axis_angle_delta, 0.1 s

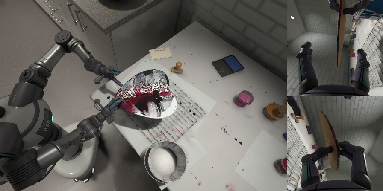R 442 78 204, 73 64 25, -19 -17 97, 0, tips 0 -9 84, 8 3 85, -8 3 85. L 427 163 199, 82 -54 21, 17 -11 -98, 83, tips 0 50 96, 8 -50 96, -8 -50 97. Camera 527 -203 793, -1 46 -89, 100 5 2

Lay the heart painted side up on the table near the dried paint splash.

right position: 0.0 0.0 0.0; rotation: 0.37 -0.93 -0.08 0.3; gripper: 0.0; thumb: 0.0 1.6 -1.2; index: 0.0 -1.4 -1.4; middle: 0.0 -1.3 -1.1
left position: -1.6 2.4 -0.9; rotation: 0.52 0.84 0.16 6.1; thumb: 0.0 0.0 0.0; index: 0.0 0.0 0.0; middle: 0.0 0.0 0.0
